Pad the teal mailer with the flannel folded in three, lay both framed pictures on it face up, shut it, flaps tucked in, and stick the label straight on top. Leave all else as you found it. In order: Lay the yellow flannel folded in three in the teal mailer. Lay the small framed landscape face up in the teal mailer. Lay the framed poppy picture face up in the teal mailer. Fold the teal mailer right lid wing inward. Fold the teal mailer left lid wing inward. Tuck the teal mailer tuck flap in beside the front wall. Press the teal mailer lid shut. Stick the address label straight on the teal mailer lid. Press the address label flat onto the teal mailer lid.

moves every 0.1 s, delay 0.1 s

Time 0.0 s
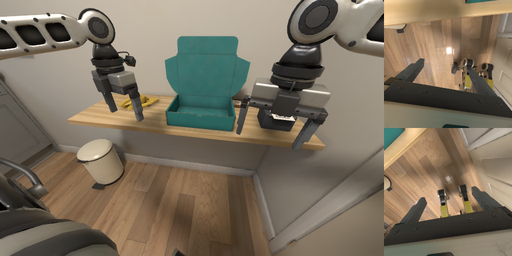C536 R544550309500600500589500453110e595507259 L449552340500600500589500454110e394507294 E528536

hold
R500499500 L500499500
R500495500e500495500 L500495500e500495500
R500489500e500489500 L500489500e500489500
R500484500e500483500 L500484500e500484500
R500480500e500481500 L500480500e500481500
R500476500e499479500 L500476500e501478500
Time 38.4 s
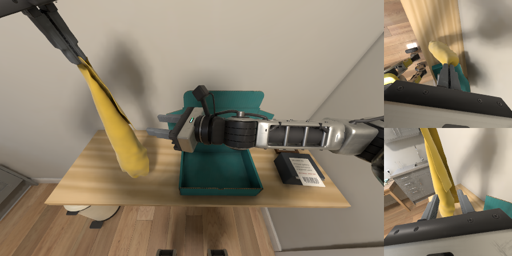C545 R474560315408521534534500594045e597551292 L446521318500597524546479586002e390492266 E500545

hold
hold
hold
hold
hold
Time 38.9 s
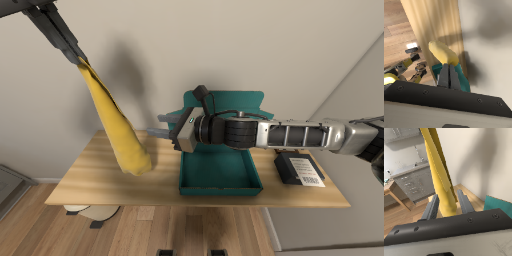C545 R474560315408521534534500594045e597551292 L446521318500597524546479586002e390492266 E500545

hold
hold
hold
hold
hold
hold
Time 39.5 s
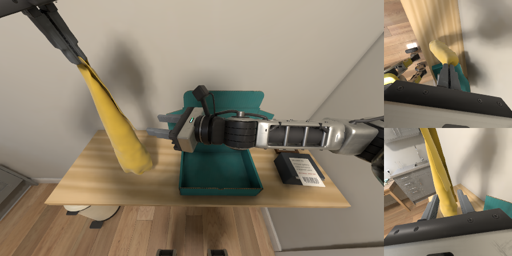C545 R474560315408521534534500594045e597551292 L446521318500597524546479586002e390492266 E500545

hold
hold
hold
hold
hold
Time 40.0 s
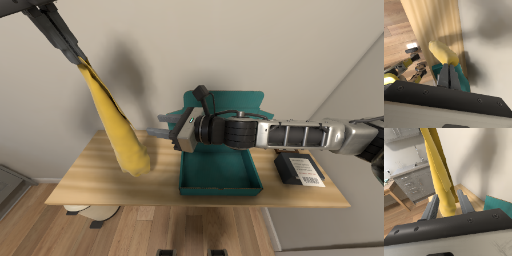C545 R474560315408521534534500594045e597551292 L446521318500597524546479586002e390492266 E500545

hold
hold
hold
hold
R493502498500507500483e488514503
R485503497500515500500e472532505
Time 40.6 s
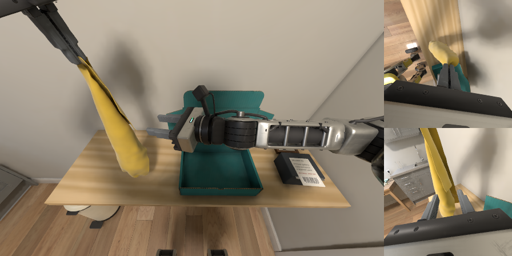C545 R474560315408521534534500594045e597551292 L446521318500597524546479586002e390492266 E500545

R479503495500522500500e452544506
R476504496500525500500e438544504
R476504502500521501500e441532502
R477505508501514500500e454518501
R480506513500507500500e471507502
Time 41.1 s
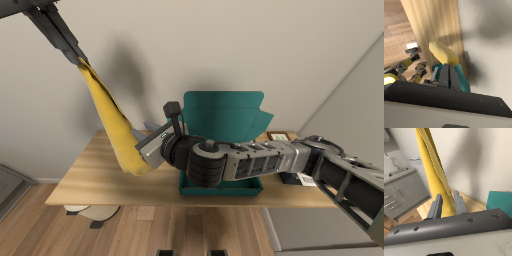C545 R464562314426521564565500576028e572570295 L446521318500597524546479586002e391492266 E500545

R482505515500502500500 L500500500
R486504514
R490504510
R494502505
hold
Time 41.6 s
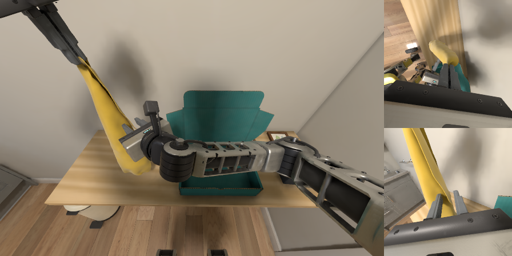C545 R455565321430521568570500572028e562571296 L446521318500597524546479586002e390492265 E500545

hold
hold
R500500500500500500472
hold
hold
